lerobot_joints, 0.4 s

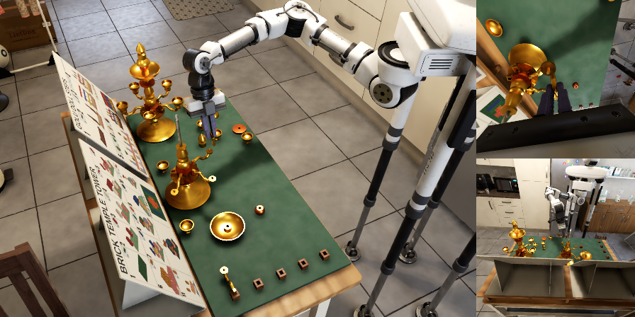R joints 46 105 -94 90 -59 82 106, 768 47 215, -12 25 -96, -90 -43 0, 9. Torso joints 672. Base. Camera 670 997 1058, 1 -71 -71, -100 -1 -1
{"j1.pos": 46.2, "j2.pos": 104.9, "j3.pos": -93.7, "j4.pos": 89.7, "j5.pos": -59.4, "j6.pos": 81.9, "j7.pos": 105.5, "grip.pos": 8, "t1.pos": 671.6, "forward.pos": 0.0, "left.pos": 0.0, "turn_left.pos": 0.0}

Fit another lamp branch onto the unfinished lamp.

{"j1.pos": 33.9, "j2.pos": 101.2, "j3.pos": -97.2, "j4.pos": 65.8, "j5.pos": -61.4, "j6.pos": 86.4, "j7.pos": 94.8, "grip.pos": 0, "t1.pos": 671.6, "forward.pos": -0.1, "left.pos": 0.0, "turn_left.pos": 0.0}
